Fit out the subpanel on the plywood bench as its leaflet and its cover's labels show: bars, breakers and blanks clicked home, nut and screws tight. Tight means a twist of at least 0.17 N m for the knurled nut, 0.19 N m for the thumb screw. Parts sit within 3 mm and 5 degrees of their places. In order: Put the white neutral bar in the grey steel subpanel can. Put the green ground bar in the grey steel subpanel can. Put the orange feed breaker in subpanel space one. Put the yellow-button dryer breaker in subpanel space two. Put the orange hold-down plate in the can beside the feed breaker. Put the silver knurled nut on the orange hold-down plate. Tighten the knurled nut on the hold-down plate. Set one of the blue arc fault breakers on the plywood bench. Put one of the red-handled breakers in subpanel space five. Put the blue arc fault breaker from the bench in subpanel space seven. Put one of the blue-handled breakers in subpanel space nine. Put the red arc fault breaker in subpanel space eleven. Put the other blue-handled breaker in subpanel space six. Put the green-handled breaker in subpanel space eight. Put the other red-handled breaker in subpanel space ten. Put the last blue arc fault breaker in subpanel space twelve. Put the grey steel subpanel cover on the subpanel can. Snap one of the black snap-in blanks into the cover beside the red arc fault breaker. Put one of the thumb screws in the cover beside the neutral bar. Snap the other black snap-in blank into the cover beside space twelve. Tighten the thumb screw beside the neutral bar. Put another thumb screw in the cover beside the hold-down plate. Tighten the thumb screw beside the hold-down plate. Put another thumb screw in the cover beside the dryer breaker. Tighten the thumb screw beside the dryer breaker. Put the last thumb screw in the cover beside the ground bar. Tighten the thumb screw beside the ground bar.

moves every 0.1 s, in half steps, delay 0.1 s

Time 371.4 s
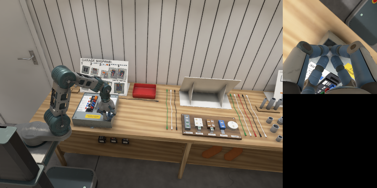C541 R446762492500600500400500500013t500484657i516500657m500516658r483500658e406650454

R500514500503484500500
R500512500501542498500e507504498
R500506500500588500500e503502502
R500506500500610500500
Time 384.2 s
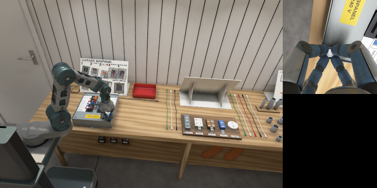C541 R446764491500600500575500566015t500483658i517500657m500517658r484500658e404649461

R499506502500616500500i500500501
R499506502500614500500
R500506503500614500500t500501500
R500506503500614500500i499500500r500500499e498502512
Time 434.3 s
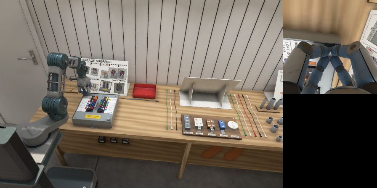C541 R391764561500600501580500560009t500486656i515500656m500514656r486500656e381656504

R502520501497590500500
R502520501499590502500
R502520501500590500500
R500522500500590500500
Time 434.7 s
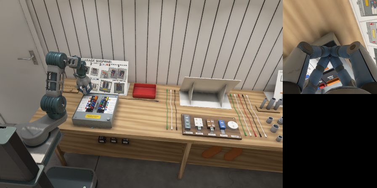C541 R391764561500600500600500500005t500488655i513500655m500512655r488500655e379655505

R502522501498590499500t500503499i493500497m500495498r507500497
R500524500497584500500t500503499i493500497m500494497r507500497
R500524500497554500500t500503499i492500497m500493497r508500497
R500524500500522500500t500504498i491500496m500491496r509500496
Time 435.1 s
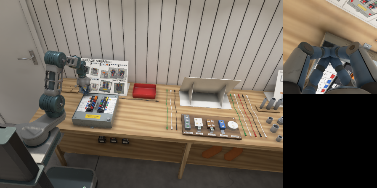C541 R391764561500600500586500449003t500489655i511500655m500511655r489500655e377655506

Ri490500495m500490495r510500495
Rt500505497i489500494r512500494
R500524500497506500500t500506497i488500494m500488494r513500494
R500524500497520500500t500507497i487500493m500487493r514500493e507510508
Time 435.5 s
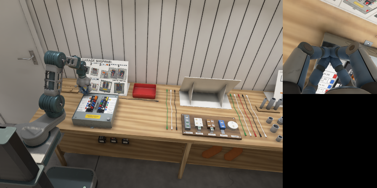C541 R391764561500600501585500447003t500489655i511500655m500511655r489500655e377655506

R500524500497536500500t500508496i486500492m500486492r515500492
R500524500500544500500i485500491m500485491r516500491
R500524500500546500500t500509495i483500491m500484491r517500491
R500524500497546500500t500510495i482500490m500483490r518500490
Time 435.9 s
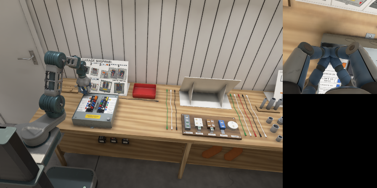C541 R391764561500600501568501427003t500489655i511500655m500511655r489500655e377655506

R500524500497544500500t500510494i481500489m500482489r519500489
R500524500498530499500t500511494i480500488m500481489r520500488
Rt500512493i479500487m500480487r521500487
R500524500499506502500i478500486m500479486r522500486
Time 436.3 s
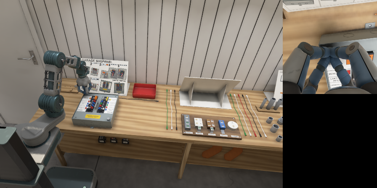C541 R391764561500600501553500415003t500489655i511500655m500511655r489500655e376655506

Rt500513492i477500485m500478485r523500485
Rt500514491i476500484m500477484r524500484
R500522500
R500516500497498500500t500508495i484500490m500484490r517500490
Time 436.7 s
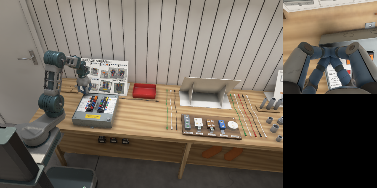C541 R391764561500600501553501415003t500489655i511500655m500511655r489500655e376655506

R500510500498494499500t500497500i499500498m500499498r501500498
R500506500500496500500t500488502i512500502m500512502r488500502
R500500500t500488503i512500503m500512503r488500503
R501484498t500488503i517500504m500514504r483500504
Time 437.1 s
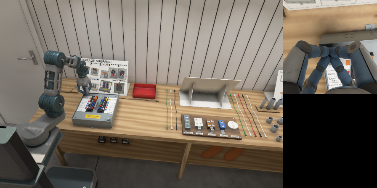C541 R391764561500600500556500417020t500480656i518500656m500518656r482500656e376655506

R500470500i509500502m500508502r490500502
R500478500i504500500r496500500
R500494500m500501500
Ri499500500r501500500
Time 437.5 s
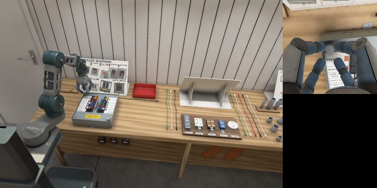C541 R391760561500600500556500417033t500474658i526500657m500526658r473500657e376653504

hold
R499498502500496500500
R491492508500476500500
R480488515498452499500
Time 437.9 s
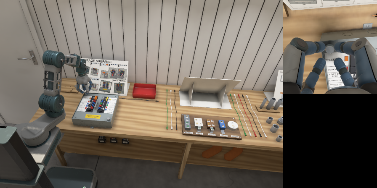C541 R391759561500600500562500421033t500474658i526500658m500526658r474500658e375653504

R474492520498438499500
R471498523501430498500
R473500522500428500500
R473500522498428499500
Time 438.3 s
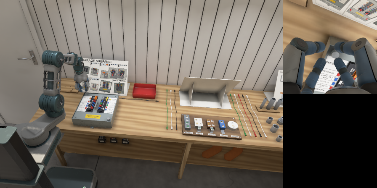C541 R385758566501600500592499460033t500474658i526500658m500526658r474500658e373654506

R473502522498430499500
R471502523498430499500
R471500523500428500500
R473500522500428500500
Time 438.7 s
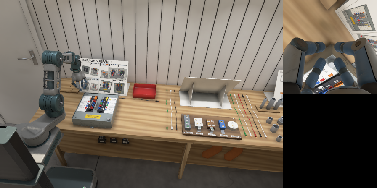C541 R379758571502600499599498513033t500474658i526500658m500526658r474500658e371656510

R473500522498428499500
R471500523498428499500
R471500523498430499500
R471500523498430499500e493514512
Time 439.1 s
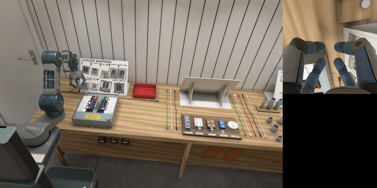C541 R373758576503600499579498561033t500474658i526500658m500526658r474500658e368658513

R473502522498428499500
R473500522498428499500
R471500523498428499500
R471500523497430498500
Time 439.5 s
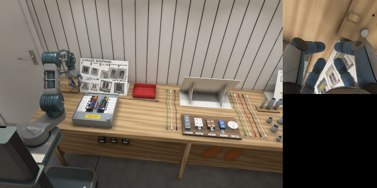C541 R367758581504600500536499593033t500474658i526500658m500526658r474500658e366661516

R473500522496430499500
R471500523496428499500
R470500525497428500500
R469502526497428500500
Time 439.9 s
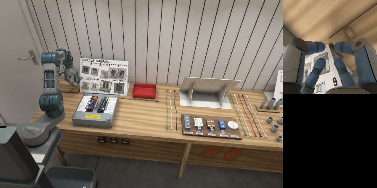C541 R361758586505600499484502599033t500474658i526500658m500526658r474500658e362665520

R472502532497428498500
R476500540497432498500
R484500549498450499500
R494504552498470499500
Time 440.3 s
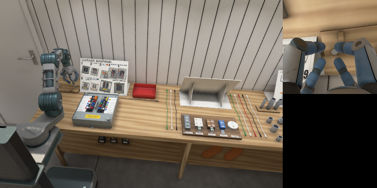C541 R356758594506600500441504580033t500474658i526500658m500526658r474500658e358670526

R501518550
R502536542500496500500
R503552525
R501558508
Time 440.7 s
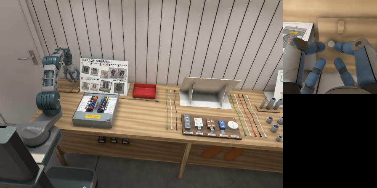C541 R356765603506600499436505576033t500474658i526500658m500526658r474500658e355680534

R500540500
hold
hold
hold
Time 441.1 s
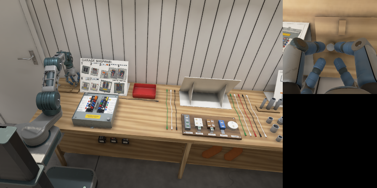C541 R356770603506600499436505577033t500474658i526500658m500526658r474500658e355682535

R501524498
R501546498502502501500
R500550500
R500536500
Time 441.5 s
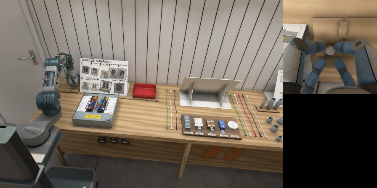C541 R356777603506600500437504577033t500474658i526500658m500526658r474500658e356685536

R500518500
R500506500
hold
Rt500507500i494500500m500494500r506500500
Rt500502499i498500499m500497499r503500499
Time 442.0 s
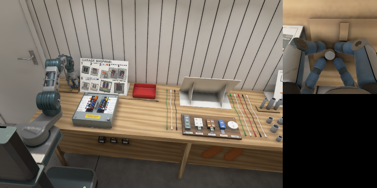C541 R356780603506600500436504577033t500474658i526500657m500526658r474500658e356686537

Rt500505498i492500497m500492497r508500497
Rt500508496i487500494m500487494r513500494
Rt500510496i485500494m500485494r515500494
Rt500508497r512500495
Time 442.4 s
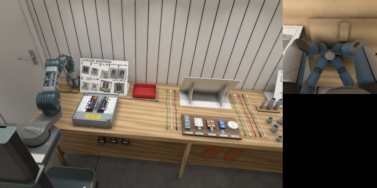C541 R356780603506600500437504577017t500481656i518500655m500517655r482500655e356686537

hold
hold
hold
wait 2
R500494500
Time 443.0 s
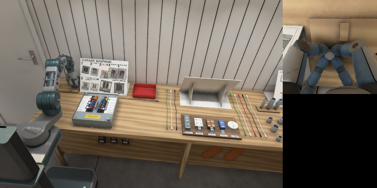C541 R356780603506600500437504577016t500482656i518500656m500517656r482500656e356686537

R500490500
R500482500
R500474500
R500456500e504484488
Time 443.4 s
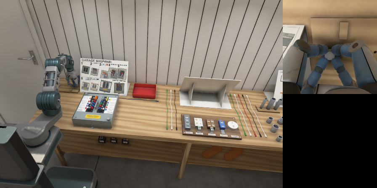C541 R356776603506600500437504577016t500482656i518500656m500517656r482500656e356684536

R500444500
R502460501
R500486500
hold
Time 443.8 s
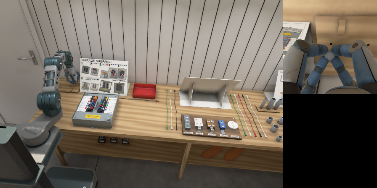C541 R356768603506600500437504577016t500482656i518500656m500517656r482500656e356681534

hold
R501460493
R499426482
R501436450500498500500
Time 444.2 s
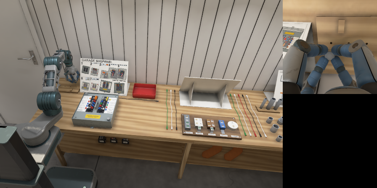C541 R356761601506600500437503577016t500482656i518500656m500517656r482500656e356677531

R513472426498494499500
R546492427498480499500
R579498443499464502500
R600500454498456503500
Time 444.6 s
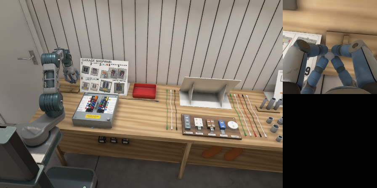C541 R365757587506600501426504567016t500482656i518500656m500517656r482500656e364665519

R606500459499456502500
R605500461499456502500
R605500461499456502500
R607500462500456500500t500506498i488500494m500489494e563498463
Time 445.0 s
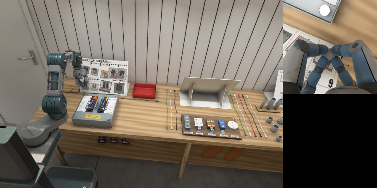C541 R387757578504600502408503539016t500482656i518500656m500517656r482500656e378662512

R608500461500456500500
R608498461500456500500
R607498462500454500500
R607500462501454498500
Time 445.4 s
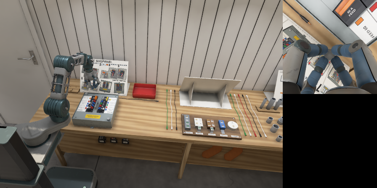C541 R410757570503600504400503507016t500481656i518500656m500517655r482500656e391662504

R608500461501456498500
R606500459501456498500
R605500461501456498500
R607500462501456498500
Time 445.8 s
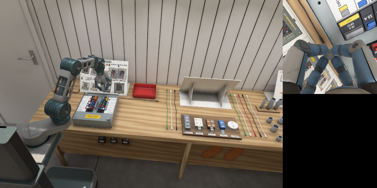C541 R433757562502600505404504474016t500481656i518500656m500517655r482500656e403664499

R603502464501456498500
R581516470501466498500
R555528480501478498500
R526522490501488498500
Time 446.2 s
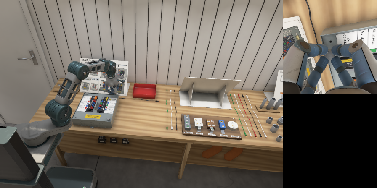C541 R451761555501600506413504450016t500481656i518500656m500517655r482500656e412669496

hold
hold
R499500502
hold
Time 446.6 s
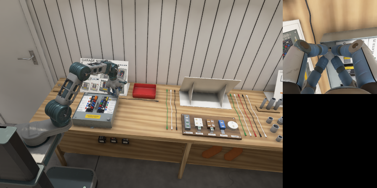C541 R452762555502600507414505449016t500481656i518500656m500517655r482500656e413669496

R499506502
R497512500498500499500
R497514500
R499512502
